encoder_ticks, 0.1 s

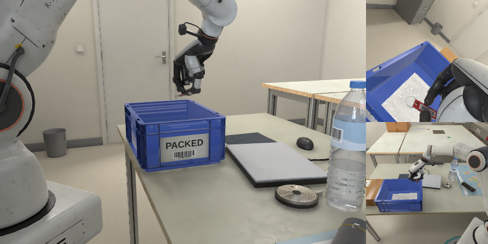R joints 13 32 78 19 75 -109, 716 -13 244, -1 0 -100, 52 86 0, 3, tips 24 48 155, 26 81 157, 9 64 89, -15 61 80, -31 59 72. Torso joints 483. Camera -204 -473 405, 86 45 -24, 46 -89 -1
2195,2416,2934,2263,2898,808,3,24,48,155,26,81,157,9,64,89,-15,61,80,-31,59,72,483

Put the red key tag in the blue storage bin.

2147,2461,2861,2263,2887,863,0,26,59,151,28,72,153,9,64,89,-15,61,79,-31,59,72,483
